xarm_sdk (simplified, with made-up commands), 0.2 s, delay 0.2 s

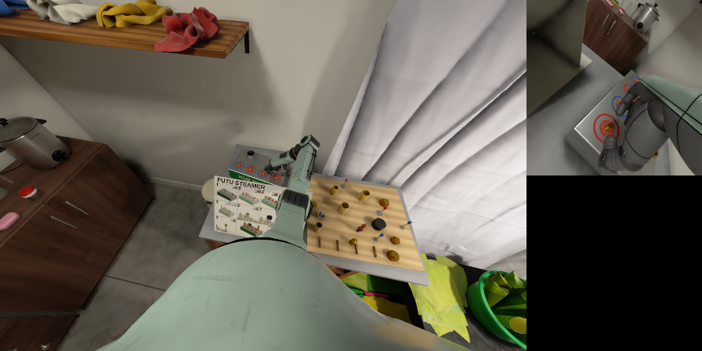R 688 -106 883, 1 0 -100, 24 97 0, 25, tips 22 26 129, 22 87 131, 8 53 88, -13 48 78. Base. Camera 104 28 1668, 60 -6 -80, -7 -100 2
arm.set_servo_cartesian([687.5, -105.6, 883.4, 179.8, 0.5, 166.2])
arm.set_gripper_position(185)
arm.move_thumb(22.0, 25.6, 129.2)
arm.move_index(22.3, 86.7, 130.6)
arm.move_middle(8.0, 52.7, 88.0)
arm.move_ring(-13.3, 48.4, 78.1)
base.move(0.0, 0.0, 0.0)

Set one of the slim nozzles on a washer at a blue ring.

arm.set_servo_cartesian([683.4, -111.1, 895.2, 179.9, 0.0, 165.6])
arm.set_gripper_position(183)
arm.move_thumb(22.4, 25.8, 129.2)
arm.move_index(22.3, 86.8, 130.6)
arm.move_middle(8.0, 52.3, 89.8)
arm.move_ring(-13.3, 48.4, 80.1)
